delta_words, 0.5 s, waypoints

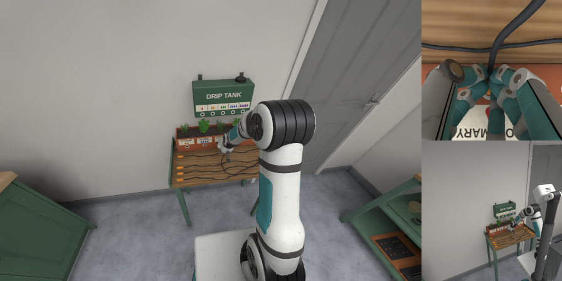R 82 676 657, -9 82 57, -68 -47 57, 9, tips 0 -19 148, 11 -5 148, 3 2 149, -1 15 152, -10 -5 146. Base. Camera 732, 0 68 73, 100 0 0

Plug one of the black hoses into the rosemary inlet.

R left 2 up 1 away 20 tipaway 0 close 9t500509496i489505493m494494495r505480492l508503496 B500500500
